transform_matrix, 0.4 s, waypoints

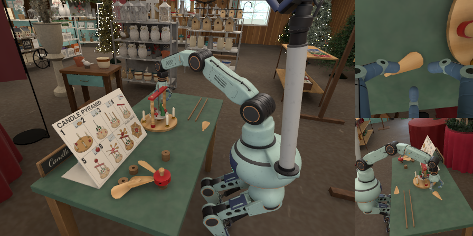R 458 -458 64, 0 -1 -100, 82 57 0, 54, tips 0 -35 136, 30 17 136, -30 17 136. Base. Camera 292 836 624, 4 -88 -47, -100 -6 2
matrix: -0.569 0.822 0.002 0.458 0.822 0.569 -0.006 -0.458 -0.006 -0.002 -1.000 0.064; gripper: 0.054; thumb: 0.000 -0.035 0.136; index: 0.030 0.017 0.136; middle: -0.030 0.017 0.136
base: 0.000 0.000 0.000

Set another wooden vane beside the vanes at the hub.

matrix: -0.561 0.828 -0.002 0.461 0.828 0.561 -0.001 -0.459 0.000 -0.002 -1.000 0.007; index: 0.030 0.018 0.136
